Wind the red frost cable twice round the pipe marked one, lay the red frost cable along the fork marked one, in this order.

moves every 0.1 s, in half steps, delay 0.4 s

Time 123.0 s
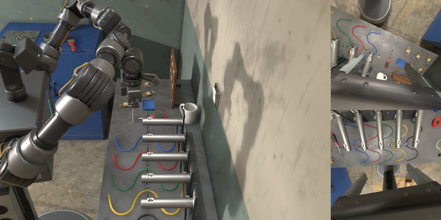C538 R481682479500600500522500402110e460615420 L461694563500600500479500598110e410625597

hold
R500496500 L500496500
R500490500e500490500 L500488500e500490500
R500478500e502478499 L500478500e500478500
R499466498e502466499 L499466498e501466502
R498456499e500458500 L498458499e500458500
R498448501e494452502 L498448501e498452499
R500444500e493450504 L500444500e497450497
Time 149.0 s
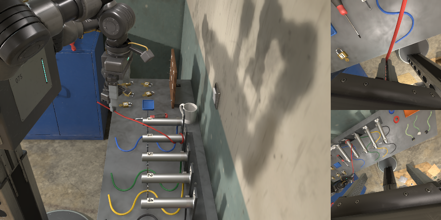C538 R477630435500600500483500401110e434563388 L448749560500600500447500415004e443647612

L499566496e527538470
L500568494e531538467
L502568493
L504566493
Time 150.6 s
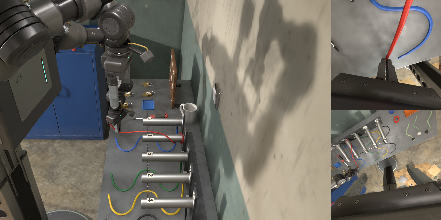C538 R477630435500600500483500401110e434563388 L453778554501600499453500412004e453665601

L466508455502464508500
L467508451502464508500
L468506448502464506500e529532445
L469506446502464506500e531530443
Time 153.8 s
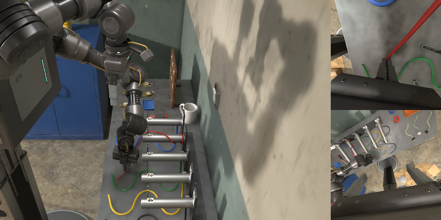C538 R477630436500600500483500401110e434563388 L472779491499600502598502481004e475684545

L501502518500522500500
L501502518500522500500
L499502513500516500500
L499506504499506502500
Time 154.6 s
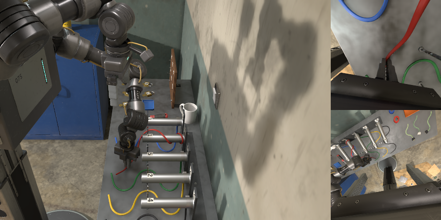C538 R476630435500600500483500401110e434563389 L472780497498600501592502460004e475683551

L500498500500500500508
L500498500
hold
L500498500500500500505
hold
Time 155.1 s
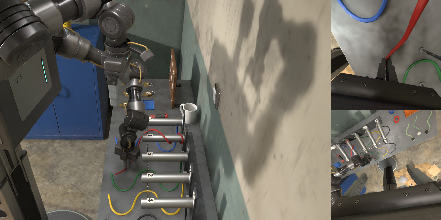C538 R477630435500600500483500401110e434563389 L472781497497600500592503460008e475683551

L500498500500500500513
L500498500
hold
hold
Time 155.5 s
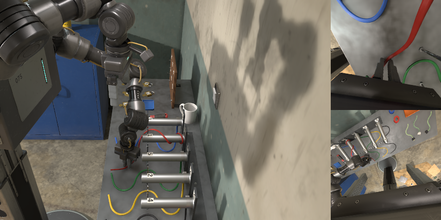C538 R477630435500600500483500401110e434563389 L472781497497600500592503460013e475683551

L500498500500500500507
L500496500
L500494500500500500507
L498492501
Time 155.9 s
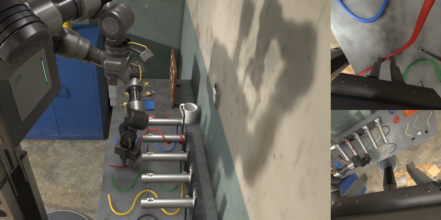C538 R476630435500600500483500401110e434563389 L472780497497600500592503460025e475683551

L498488501500500500505
L500482500
L500472500
L499460498
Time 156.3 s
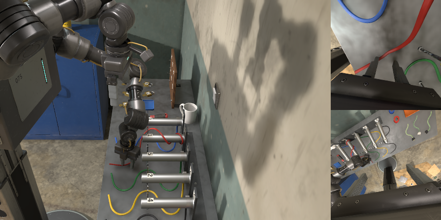C538 R477630435500600500483500401110e434563389 L472779497497600500592503460039e475682551

L498440499e521458501
L498420499e536428495
L494404500e543406489
L487394499e544390485
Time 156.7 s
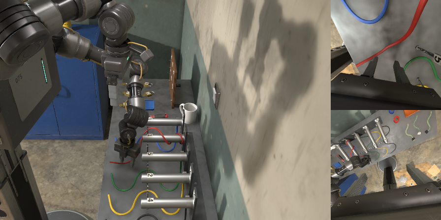C538 R477630435500600500483500401110e434563389 L472774497497600500592503460044e477679552

L477392500e537390482
L467396500e530388474
L463406499e522402472
L461422500e515412469
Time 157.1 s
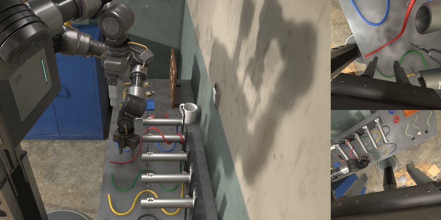C538 R477630435500600500483500401110e434563388 L470755497498600500592502460044e484662551

L469448500e508438475
L484476500e504462483
Le500490494
hold
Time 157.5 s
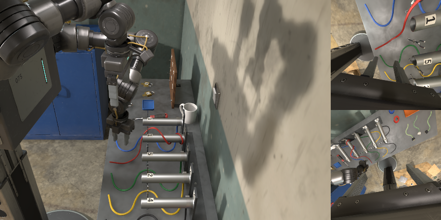C538 R476630435500600500483500401110e434563388 L464737497498600500592502460044e489642546

L500500500500500500500
hold
hold
hold
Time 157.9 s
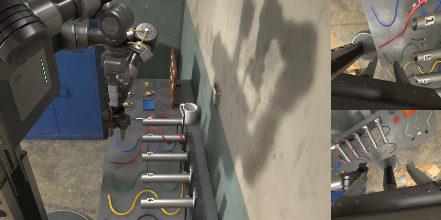C538 R477630435500600500483500401110e434563389 L461734497497600500592503460044e490638544

hold
hold
hold
hold
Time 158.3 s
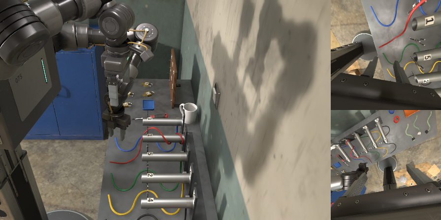C538 R476630435500600500483500401110e434563389 L461733497497600500592503460044e490638544

hold
hold
hold
hold
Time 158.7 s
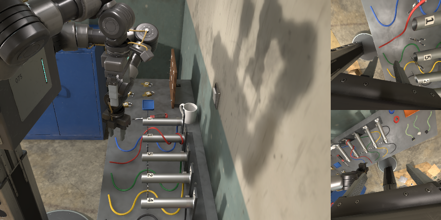C538 R477630435500600500483500401110e434563389 L462733497497600500592503460044e490638544

hold
hold
hold
hold
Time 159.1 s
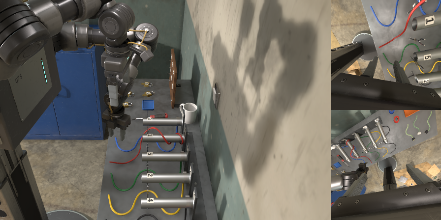C538 R476630435500600500483500401110e434563389 L461733497497600500592503460044e490638544

done
